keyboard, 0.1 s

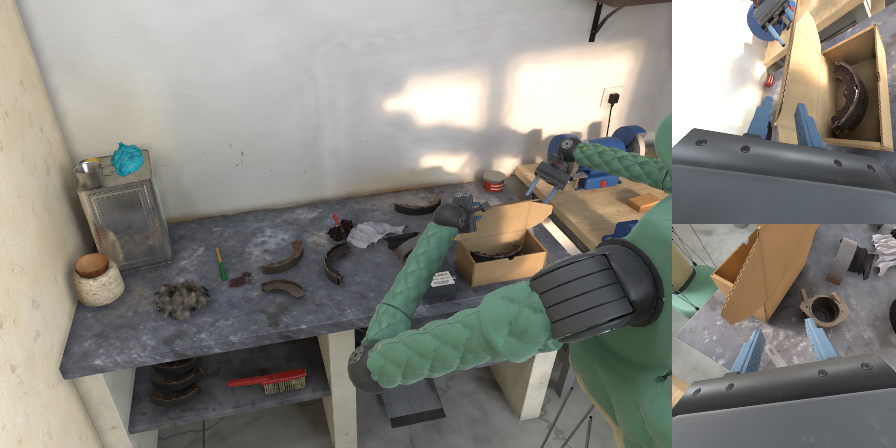R 669 1035 1634, -60 67 -45, -74 -26 62, 56. L 410 952 1439, 58 37 73, 11 85 -52, 32. Base. Camera 1209, -2 57 82, 100 4 0

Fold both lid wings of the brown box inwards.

R> a1 r1 s1 L> a10 r6 w4 k3 e2
